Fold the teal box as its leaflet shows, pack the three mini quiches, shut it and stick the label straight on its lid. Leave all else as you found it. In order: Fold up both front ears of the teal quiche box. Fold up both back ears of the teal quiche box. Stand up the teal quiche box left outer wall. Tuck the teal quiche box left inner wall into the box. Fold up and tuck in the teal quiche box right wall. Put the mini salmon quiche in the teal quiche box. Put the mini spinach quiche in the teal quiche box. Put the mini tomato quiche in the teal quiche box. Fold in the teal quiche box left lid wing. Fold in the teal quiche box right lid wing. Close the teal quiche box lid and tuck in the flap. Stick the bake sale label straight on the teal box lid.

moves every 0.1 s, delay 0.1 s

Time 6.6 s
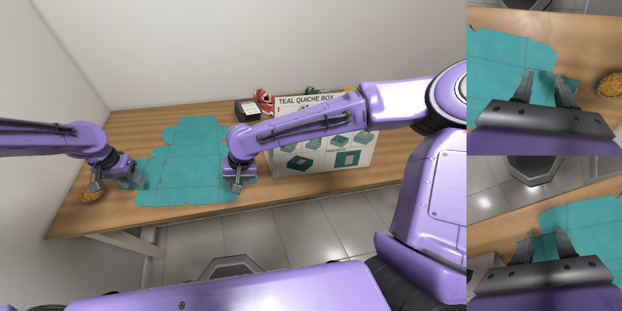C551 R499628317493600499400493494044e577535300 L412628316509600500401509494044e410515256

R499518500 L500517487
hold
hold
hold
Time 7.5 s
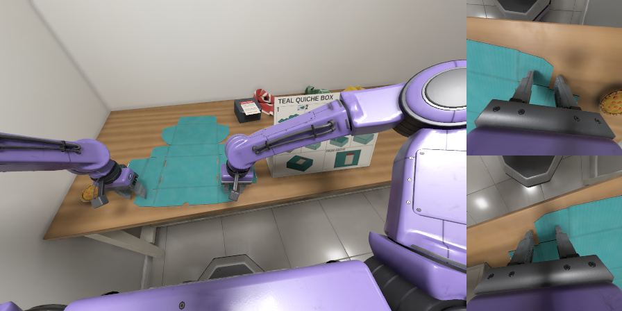C551 R497636317491600499401491494044e573538304 L411636312509600501401509494044e408517258

R492508500 L508508500
R490503499 L510503500
L510503500
R492502500 L506501501
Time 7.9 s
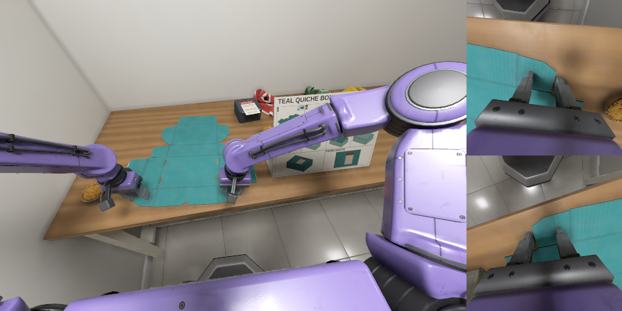C551 R496639317492600500400492494045e569539306 L413639312507600501400507494044e409518262

R494497500e502502501 L505497501
R494491500 L505491501
R492484500 L507484501
R491478499 L509479500
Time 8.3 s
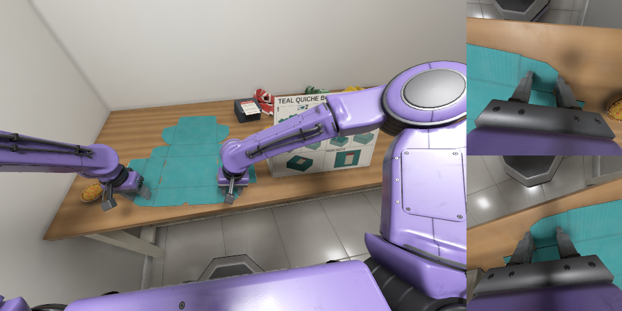C551 R495639316494600499400493494047e569539305 L414639312507600500400507494046e411517261

R488476499 L512477500
R488477499 L512479500
R497483500 L502484500
R509491501e519500496 L491493499
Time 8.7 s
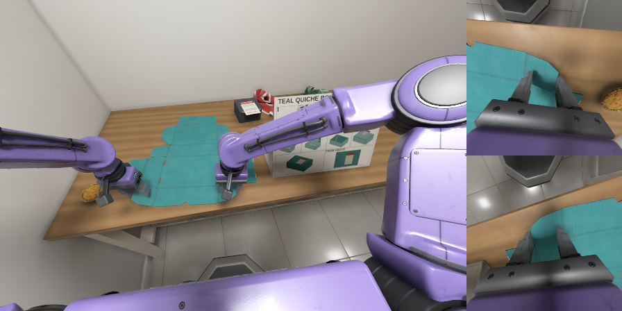C551 R494632317494600500400494494047e569536304 L415632312506600500400506494046e413514257

R516506501 L484506499
R518518501 L483518499
R511526500500500502500 L490525499500500498500
R502527500500500502500 L497527500
